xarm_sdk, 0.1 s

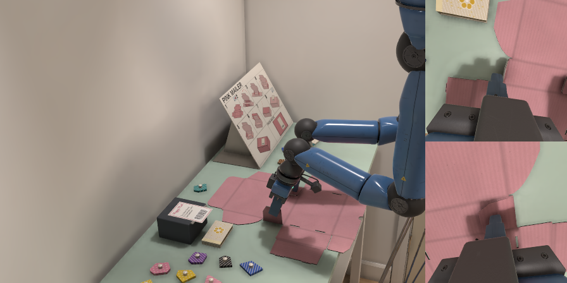R 494 -23 22, 17 3 -99, 18 -98 0, 0. L 451 187 66, 29 6 -96, 18 -98 0, 0. Base. Camera -179 1315 964, 53 -71 -45, -82 -58 -6
right.set_servo_cartesian([493.7, -22.6, 22.3, 179.8, -9.8, 10.3])
right.set_gripper_position(0)
left.set_servo_cartesian([451.0, 187.2, 65.8, -179.7, -17.1, 10.3])
left.set_gripper_position(0)
base.move(0.0, 0.0, 0.0)

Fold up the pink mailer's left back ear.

right.set_servo_cartesian([494.3, -22.8, 11.3, 180.0, -9.9, 10.1])
right.set_gripper_position(2)
left.set_servo_cartesian([460.3, 156.8, 61.3, -180.0, -11.6, 10.4])
left.set_gripper_position(3)
base.move(0.0, 0.1, 0.0)
